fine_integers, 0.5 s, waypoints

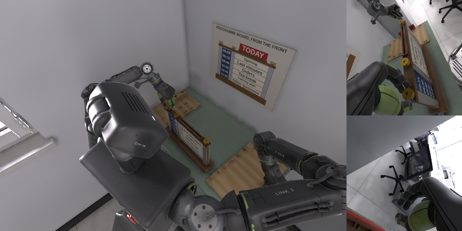R 334 -330 139, -38 5 -92, -32 -95 8, 13, tips 15 33 124, 24 61 125, 6 60 125, -10 40 66, -21 39 60. L 417 264 249, 0 1 -100, -5 100 1, 18, tips 17 -31 124, 24 -65 126, 6 -63 125, -10 -43 57, -22 -42 51. Base. Camera -59 -276 939, 47 50 -73, 63 -77 -12
33414,-32975,13936,30188,-5155,-6096,1273,1510,3292,12414,2376,6088,12512,618,6043,12549,-978,4007,6625,-2147,3919,6001,41738,26371,24876,-743,31388,140,1815,1741,-3073,12411,2363,-6499,12555,626,-6277,12491,-989,-4290,5678,-2190,-4163,5134,0,0,0

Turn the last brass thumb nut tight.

33424,-32975,13955,30188,-5159,-6093,1276,1520,3264,12421,2370,6148,12546,617,6060,12557,-983,4016,6576,-2130,3921,6011,41668,26372,25240,-930,31414,108,2655,1752,-2569,12408,2380,-6885,12548,608,-6783,12511,-999,-4257,5694,-2189,-4164,5218,-6,-19,2
